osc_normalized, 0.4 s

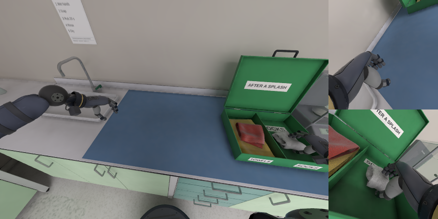R 365 -722 949, 42 -13 -90, 86 -26 44, 61, tips 15 9 124, 21 85 126, 4 85 125, -13 86 121, -28 88 110. L 552 229 1075, 9 -11 -99, -65 75 -14, 45, tips 15 -17 124, 21 -77 125, 4 -77 126, -13 -78 122, -28 -80 109. Base. Head -6 43. Camera 133 -8 1477, 73 -7 -68, -10 -100 0

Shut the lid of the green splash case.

[-0.117, 0.081, 0.206, -0.032, -0.097, 0.020, -0.35, 0.000, 0.006, 0.000, 0.000, -0.005, 0.000, 0.000, -0.005, 0.000, 0.000, -0.006, 0.000, 0.000, -0.003, -0.002, 0.000, 0.000, 0.000, 0.000, 0.000, 0.000, 0.05, 0.000, 0.000, 0.000, 0.000, 0.000, 0.000, 0.000, 0.000, 0.000, 0.000, 0.000, 0.000, 0.000, 0.000, 0.000, 0.000, 0.000, 0.000, 0.000, 0.000]
